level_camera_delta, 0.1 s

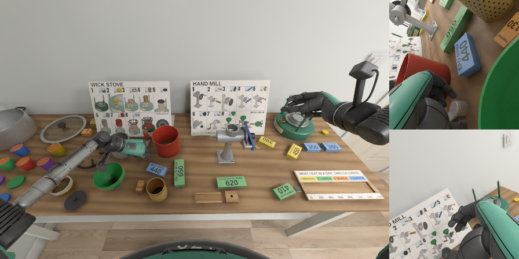R 299 288 388, -59 57 57, 70 1 71, 36, tips 15 21 124, 24 72 126, 6 72 125, -10 40 66, -21 39 60. L -257 628 427, 0 94 35, -100 1 -1, 26, tips 15 -18 124, 16 -75 125, 6 -44 74, -10 -40 66, -21 -39 60. Base. Head 0 46. Camera 648, 0 72 70, 100 0 0

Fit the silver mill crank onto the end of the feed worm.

R500500500500500500501t500500500i500500500m500501500r500500500l499500500 L500500499500500500495t500494500i500505500m500500499r500500499l500500499 B500500500
